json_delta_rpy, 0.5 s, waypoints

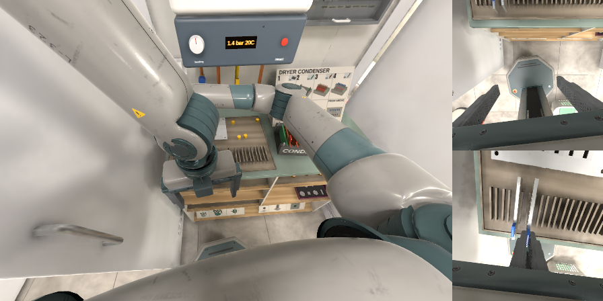R 531 37 107, -14 2 -99, -14 -99 0, 6. L 281 -2 233, 0 0 -100, 0 -100 0, 128. Camera 129 -17 633, 59 -13 -80, -22 -97 0

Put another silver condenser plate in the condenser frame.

{"right": {"position": {"x": -5.7, "y": -59.4, "z": 94.2}, "rotation": {"roll": 0.0, "pitch": 0.5, "yaw": -19.1}, "grip": 0.00}, "left": {"position": {"x": -0.3, "y": 0.6, "z": 0.1}, "rotation": {"roll": 0.0, "pitch": 0.0, "yaw": 0.1}}}
